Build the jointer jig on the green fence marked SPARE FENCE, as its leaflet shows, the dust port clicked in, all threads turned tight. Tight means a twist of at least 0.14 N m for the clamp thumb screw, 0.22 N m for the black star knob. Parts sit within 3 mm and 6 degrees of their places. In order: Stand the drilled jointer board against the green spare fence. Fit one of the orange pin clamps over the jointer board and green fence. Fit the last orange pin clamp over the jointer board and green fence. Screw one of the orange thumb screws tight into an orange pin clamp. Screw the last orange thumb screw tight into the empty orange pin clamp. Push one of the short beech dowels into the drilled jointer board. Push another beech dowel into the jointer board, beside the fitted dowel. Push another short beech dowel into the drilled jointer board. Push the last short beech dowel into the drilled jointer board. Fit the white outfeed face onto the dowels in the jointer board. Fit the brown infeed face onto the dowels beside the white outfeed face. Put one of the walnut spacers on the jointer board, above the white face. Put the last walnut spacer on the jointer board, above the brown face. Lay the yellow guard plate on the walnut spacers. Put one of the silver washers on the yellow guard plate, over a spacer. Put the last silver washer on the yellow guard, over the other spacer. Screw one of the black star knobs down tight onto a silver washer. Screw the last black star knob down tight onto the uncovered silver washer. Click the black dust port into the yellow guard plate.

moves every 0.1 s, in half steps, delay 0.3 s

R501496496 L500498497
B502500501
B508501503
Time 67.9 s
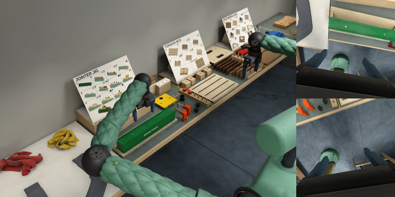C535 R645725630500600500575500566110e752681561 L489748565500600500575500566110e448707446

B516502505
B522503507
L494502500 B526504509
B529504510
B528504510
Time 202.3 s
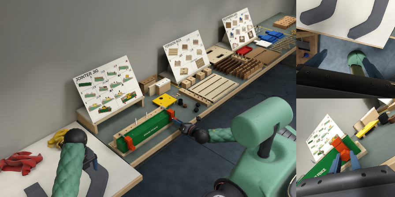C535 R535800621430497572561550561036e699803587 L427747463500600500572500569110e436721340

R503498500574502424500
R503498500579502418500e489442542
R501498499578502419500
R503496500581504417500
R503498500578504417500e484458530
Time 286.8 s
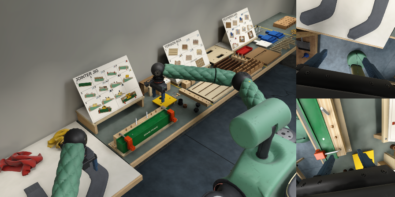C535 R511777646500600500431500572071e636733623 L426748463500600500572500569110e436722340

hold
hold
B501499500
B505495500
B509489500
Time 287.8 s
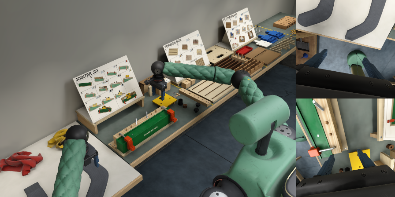C535 R511777654500600500431500572071e636733632 L427747471500600500572500570110e437722349

B531464500
B533463500
B534462500
B533462500
B532463500
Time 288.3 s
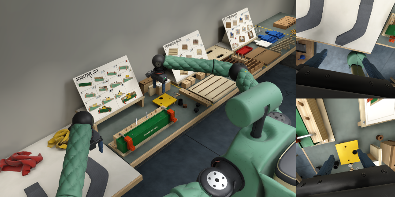C535 R513777679500600500430500572071e638733656 L429747496500600500572500570110e439722373

B531464501
B529467501
B526471500
B522475500
B519478500
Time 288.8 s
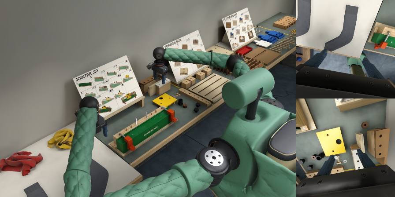C535 R515777705500600500430500572071e640733682 L431747521500600500572500570110e442722398

B514484500
B509490500
B504495500
hold
hold
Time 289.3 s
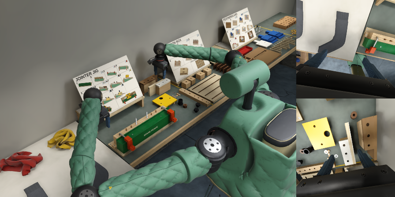C535 R516778719500600500430500572071e641732696 L433747535500600500572500570110e443722412

hold
hold
hold
hold
hold
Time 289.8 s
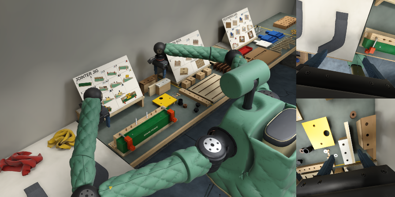C535 R516777718500600500430500572071e641733696 L432748535500600500572500570110e443722413

hold
R504506499
R504514501
R506520503
R507520504500502500500
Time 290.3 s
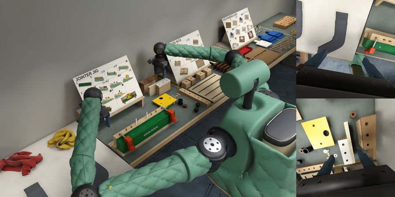C535 R516778718500600500430500572071e641733696 L432748535500600500572500570110e443722412

R506518503
R504514501
hold
hold
R503498500
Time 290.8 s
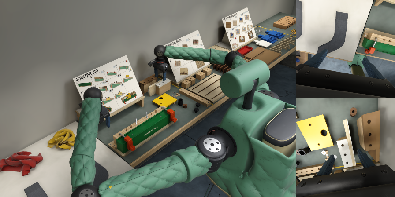C535 R516784719500600500431500572071e641736696 L432748535500600500572500570110e443722412

hold
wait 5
R503504500
R503512500
R503522500
R501526501
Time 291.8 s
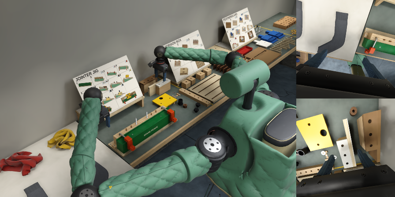C535 R517784719500600500431500572071e642736696 L432748535500600500572500570110e443722412

R501528501
R501526499
R501522499
R503512500
R503504500
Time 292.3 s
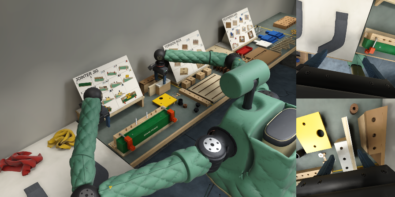C535 R516792719500600500431500572071e641740696 L432748535500600500572500570110e443722412

hold
R503496500500500500467
hold
hold
hold
